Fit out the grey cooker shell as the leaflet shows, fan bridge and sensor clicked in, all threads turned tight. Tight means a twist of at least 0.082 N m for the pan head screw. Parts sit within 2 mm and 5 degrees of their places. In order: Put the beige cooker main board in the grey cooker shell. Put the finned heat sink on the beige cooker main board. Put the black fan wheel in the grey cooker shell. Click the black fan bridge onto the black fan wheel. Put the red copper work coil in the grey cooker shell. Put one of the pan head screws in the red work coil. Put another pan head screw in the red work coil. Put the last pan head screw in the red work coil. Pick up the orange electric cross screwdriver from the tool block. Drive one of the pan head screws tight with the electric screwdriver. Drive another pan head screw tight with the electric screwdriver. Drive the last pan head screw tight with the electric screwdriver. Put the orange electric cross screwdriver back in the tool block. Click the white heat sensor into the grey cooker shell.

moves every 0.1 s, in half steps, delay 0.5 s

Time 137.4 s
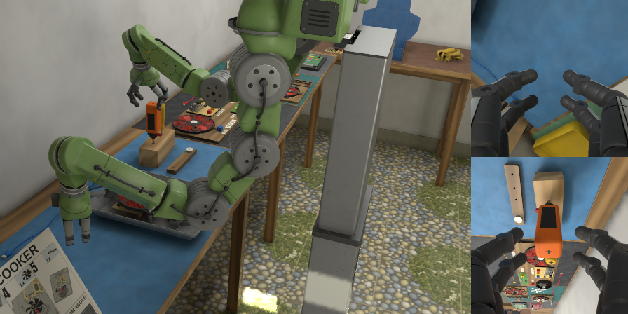C528 R432677674509594533403501524062t518461647i518539647m482539646r482461647e494643621 L409694511488596527532529410030t519523647i518477647m482477646r482523647e488665501

R503514505
hold
hold
hold
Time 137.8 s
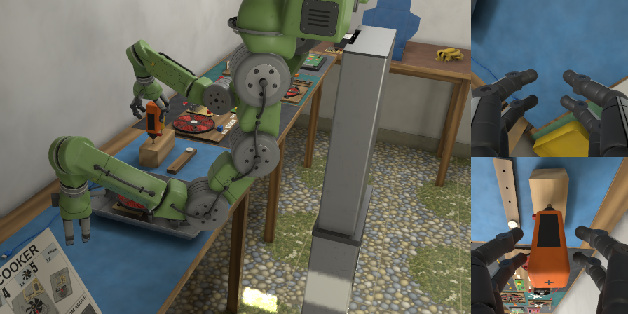C528 R434690678508594533403500523062t518461647i518539647m482539646r482461647e496647622 L409694511488596527532529410030t519523647i518477647m482477646r482523647e488665501

hold
Rt500503500i500497500m500497500r500503500
Rt500508500i500492500m500492500r500508500
Rt500512500i500488500m500488500r500512500
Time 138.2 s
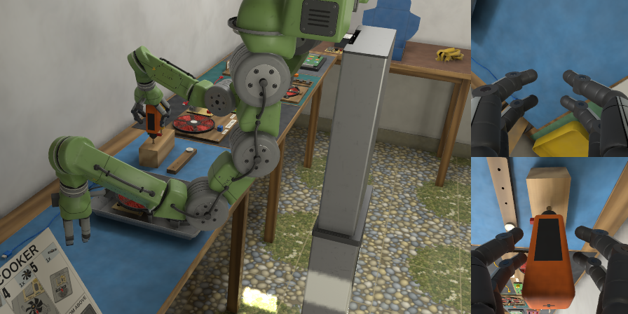C528 R434693679508594534403500523062t518461647i518539647m482539646r482461647e496648622 L409694511488596527532529410030t519523647i518477647m482477646r482523647e488665501

Rt500512500i500488500m500488500r500512500
Rt500511500i500488500m500488500r500512500
Rt500510497i500486496m500486496r500514496
Rt500525489i500464484m500464484r500535484
Rt500539478i500447466m500448466r500552466
Rt500541476i500446462m500446463r500554462
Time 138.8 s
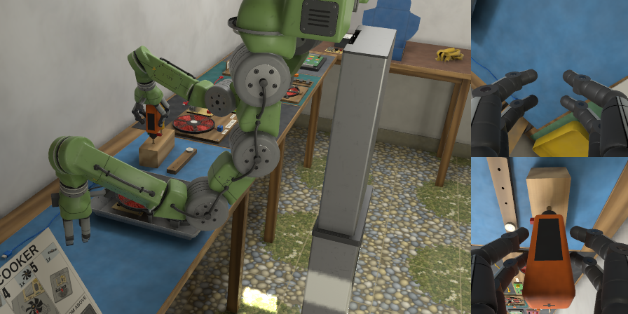C528 R434693679508594534403500523041t518472647i518529647m482529646r482471647e496648622 L409694511488596527532529410030t519523647i518477647m482477646r482523647e488665501

Rr500553463
Rt500539477r500552464
hold
Rt500538478
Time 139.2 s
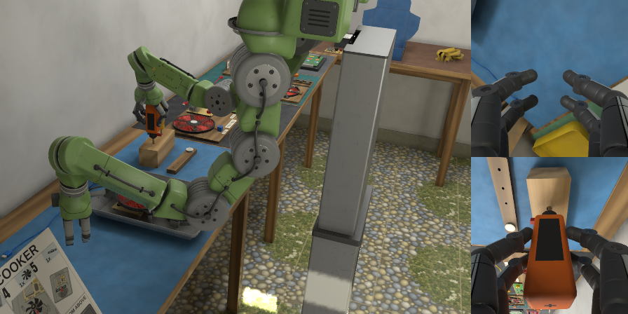C528 R434693679508594534403500523035t518475646i518526646m482526646r482475646e496648622 L409694511488596527532529410030t519523647i518477647m482477646r482523647e488665501

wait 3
R504494498
R504482498
R502466499
R502450499
R504440498
R502432499
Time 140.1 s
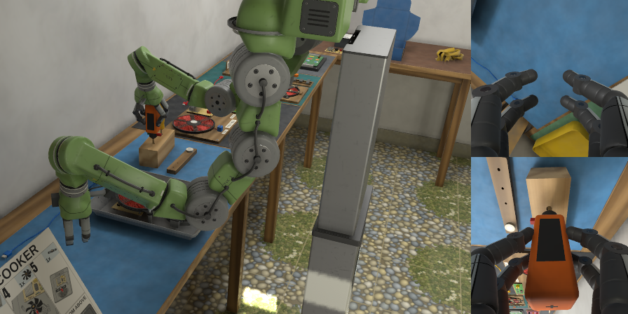C528 R434693679508594534403500523034t519476645i518526646m482526646r482475645e496648622 L409694511488596527532529410030t519523647i518477647m482477646r482523647e488665501

R502434499e488464507 Le497502499
R502446499
R504462498
R504478498
